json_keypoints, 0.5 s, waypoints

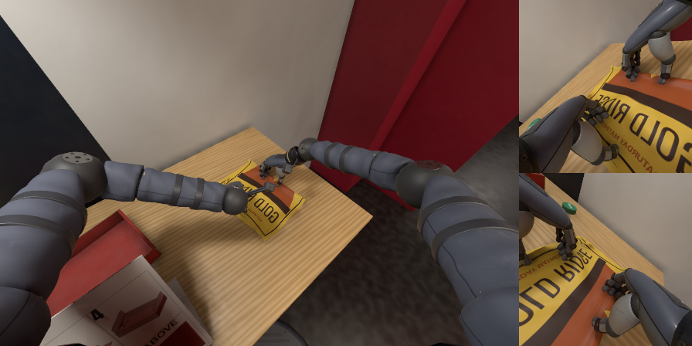R 638 -46 817, -9 10 -99, 59 81 3, 50, tips 15 15 124, 21 79 126, 4 79 125, -13 80 122, -27 82 109. L 533 62 817, 7 -11 -99, -95 -32 -3, 50, tips 15 -14 124, 21 -80 125, 4 -79 125, -13 -80 121, -28 -81 109. Base. Head 0 49. Camera 127 0 1440, 66 0 -75, 0 -100 0
{"right": {"points": [649.0, -57.5, 935.4, 617.3, -73.7, 815.6, 658.1, -17.4, 817.4], "thumb": [15.2, 14.6, 124.4], "index": [21.2, 79.3, 125.7], "middle": [4.0, 79.1, 125.1], "ring": [-12.6, 80.0, 121.8], "little": [-27.3, 82.2, 109.2]}, "left": {"points": [525.0, 75.3, 935.6, 499.7, 50.2, 815.7, 566.4, 73.0, 817.6], "thumb": [15.2, -13.9, 124.3], "index": [21.3, -79.7, 125.3], "middle": [3.8, -79.0, 125.3], "ring": [-12.9, -80.1, 121.5], "little": [-28.0, -81.2, 109.3]}, "base": [0.0, 0.0, 0.000], "head": [-0.001, 0.852]}

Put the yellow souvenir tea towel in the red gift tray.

{"right": {"points": [649.3, -57.7, 934.1, 622.2, -67.4, 814.6, 653.6, -24.0, 816.0], "thumb": [15.4, 21.9, 124.5], "index": [21.2, 68.5, 125.7], "middle": [4.1, 70.0, 125.1], "ring": [-12.5, 70.4, 121.8], "little": [-27.3, 73.5, 109.3]}, "left": {"points": [525.1, 75.4, 933.9, 507.4, 53.0, 814.2, 558.5, 70.5, 815.6], "thumb": [15.3, -21.6, 124.3], "index": [21.2, -70.1, 125.3], "middle": [3.9, -69.9, 125.3], "ring": [-12.9, -70.5, 121.5], "little": [-27.1, -72.6, 109.3]}, "head": [-0.001, 0.855]}
